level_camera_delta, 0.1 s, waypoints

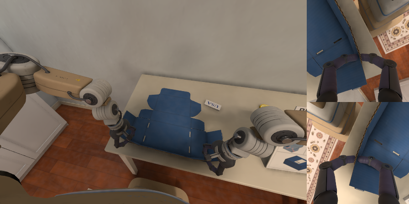R 229 544 140, -19 98 5, -22 -9 97, 3, tips 0 -12 129, 0 8 130. L -122 545 229, 18 98 -5, -66 9 -75, 3, tips 0 12 129, 0 -8 130. Base. Camera 1372, 0 75 66, 100 0 0

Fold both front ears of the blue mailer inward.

R493490530505474499497t500511493i500482488 L520490523505526499497t500488494i500518488 B500501500
